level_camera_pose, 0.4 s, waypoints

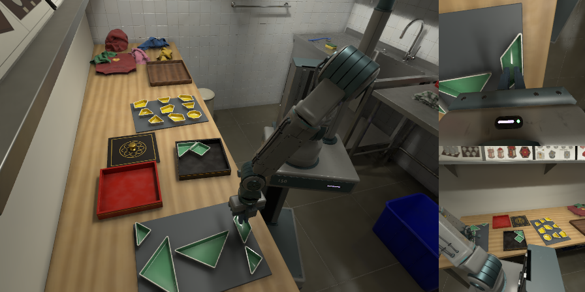R 130 745 492, 0 100 0, 95 0 31, 9. Base. Camera 802, 4 64 76, 100 -6 0
R533686373500600500595500531009 B500500500

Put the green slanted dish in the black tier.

R533689373500600499595500531010
